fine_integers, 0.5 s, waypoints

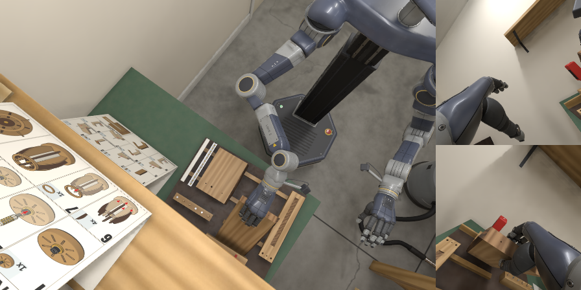R 725 -74 1088, 44 0 -90, 90 0 44, 37, tips 15 20 124, 21 72 125, 4 72 125, -13 73 122, -28 75 109. L 579 250 1124, 82 0 -58, -58 0 -82, 96, tips 15 12 123, 21 -106 124, 4 -106 125, -13 -107 122, -28 -104 102. Base. Camera 781 -188 2103, -20 -12 -97, -51 86 0
72483,-7389,108825,19753,19686,4578,3736,1493,1967,12447,2118,7180,12541,430,7226,12513,-1300,7271,12171,-2754,7454,10896,57931,24974,112404,-16438,16464,-8534,9600,1505,1199,12309,2109,-10567,12423,398,-10621,12529,-1253,-10689,12155,-2814,-10439,10221,0,0,0

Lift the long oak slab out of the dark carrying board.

72552,-7374,108748,19751,19685,4579,3276,1508,2522,12447,2114,7187,12539,433,7233,12509,-1297,7277,12168,-2753,7403,10888,57920,24957,112407,-16433,16417,-8614,9600,1501,1195,12310,2112,-10562,12425,398,-10616,12531,-1257,-10692,12153,-2816,-10435,10223,-38,-23,-1
